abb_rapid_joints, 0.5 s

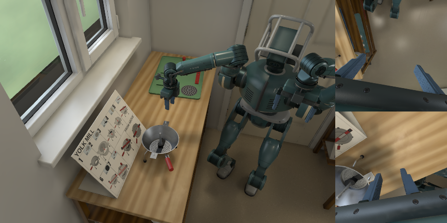R joints 143 -20 128 99 42 73 31, 418 -372 187, 0 -1 -100, -100 -8 0, 42. L joints 160 22 -129 75 -30 106 -141, 386 157 401, 0 0 -100, 0 100 0, 110. Torso joints 261. Base. Camera 1208 167 1054, -59 -41 -69, -57 82 0
T_ROB_R: MoveAbsJ [142.9,-19.8,128.4,99.5,41.6,73.0,30.6], vmax, fine, tool0;
T_ROB_R: g_MoveTo 42.1;
T_ROB_L: MoveAbsJ [160.3,21.7,-128.6,75.4,-30.0,106.2,-140.6], vmax, fine, tool0;
T_ROB_L: g_MoveTo 110.0;
Set_torso [260.9];
Set_base [0.0,0.0,0.0];

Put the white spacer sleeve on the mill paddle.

T_ROB_R: MoveAbsJ [149.0,-19.0,114.4,120.8,38.2,66.8,33.6], vmax, fine, tool0;
T_ROB_L: MoveAbsJ [160.3,21.7,-128.7,75.5,-30.0,106.1,-140.6], vmax, fine, tool0;
Set_base [0.0,0.1,0.0];
